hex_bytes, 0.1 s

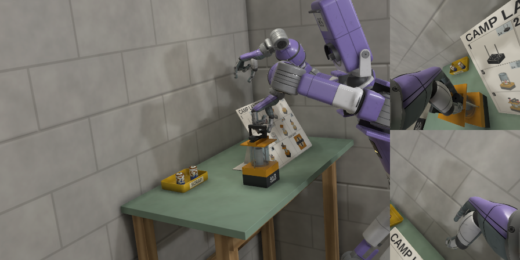R 181 262 1987, -32 94 12, -88 -34 33, 28, tips 16 17 124, 15 77 126, 6 44 74, -10 40 66. L 221 443 1743, -2 98 -18, 100 1 -5, 12, tips 16 -27 125, 15 -65 125, 6 -44 74, -10 -40 66. Base. Camera 643, -2 23 97, 99 11 0

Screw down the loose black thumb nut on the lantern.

800800800800800800B558008008008008008008008008008008008008008008008707FCA56FFF8037D07F780782E7F38008008008008007F4800800800
